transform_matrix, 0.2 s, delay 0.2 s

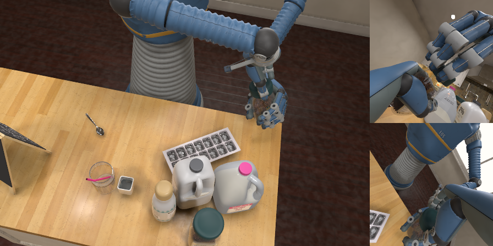R 759 -42 268, 37 18 -91, -83 51 -23, 74, tips 24 22 198, 38 124 200, 7 122 200, -22 115 194. L 820 -80 169, 40 -90 -17, -86 -31 -41, 20, tips 27 -49 196, 37 -101 197, 8 -89 198, -22 -100 193. Camera 1205 -732 1246, -40 32 -86, 55 83 5
right matrix: -0.424 -0.826 0.372 0.759 -0.838 0.513 0.184 -0.042 -0.342 -0.234 -0.910 0.268; gripper: 0.074; thumb: 0.024 0.022 0.198; index: 0.038 0.124 0.200; middle: 0.007 0.122 0.200; ring: -0.022 0.115 0.194
left matrix: -0.313 -0.860 0.404 0.820 -0.309 -0.310 -0.899 -0.080 0.898 -0.406 -0.168 0.169; gripper: 0.020; thumb: 0.027 -0.049 0.196; index: 0.037 -0.101 0.197; middle: 0.008 -0.089 0.198; ring: -0.022 -0.100 0.193

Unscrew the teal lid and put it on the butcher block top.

right matrix: -0.328 -0.862 0.388 0.757 -0.903 0.407 0.141 -0.043 -0.279 -0.304 -0.911 0.275; gripper: 0.059; thumb: 0.027 0.055 0.193; index: 0.037 0.103 0.197; middle: 0.008 0.108 0.197
left matrix: -0.315 -0.860 0.401 0.817 -0.313 -0.305 -0.899 -0.077 0.896 -0.409 -0.173 0.171; gripper: 0.005; thumb: 0.030 -0.073 0.189; index: 0.037 -0.089 0.195; middle: 0.008 -0.083 0.196; ring: -0.021 -0.098 0.192
